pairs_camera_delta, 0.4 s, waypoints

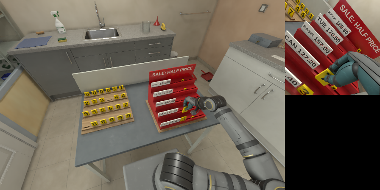R 269 77 705, -3 62 78, -29 -75 59, 3, tips 13 30 104, 18 44 106, 4 45 105. Base. Head -17 46. Camera 703, 0 -70 -72

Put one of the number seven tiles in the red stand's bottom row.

position x=+92 y=+23 z=+30 rotation rx=-0.5 ry=+0.7 rz=+0.0 grip=-3 thumb thumb_x=+1 thumb_y=+5 thumb_z=-2 index index_x=-1 index_y=-3 index_z=-1 middle middle_x=-1 middle_y=-1 middle_z=-1 | base forward=+0 left=+0 turn_left=+0.0 | head pan=-0.1 tilt=+0.0
